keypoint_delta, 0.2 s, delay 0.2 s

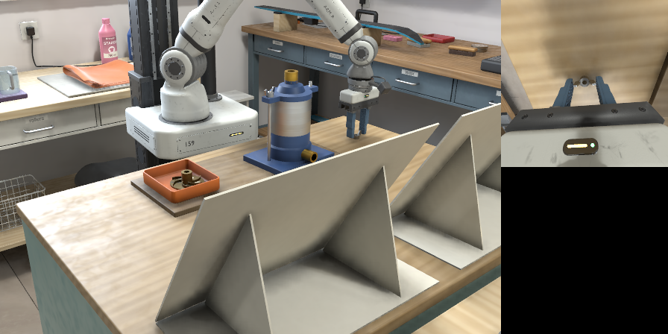R 293 511 1448, 0 100 1, -78 0 -63, 40. Camera 532, 0 39 92, 100 0 0

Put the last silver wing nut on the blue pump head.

R500490499490500493510501509
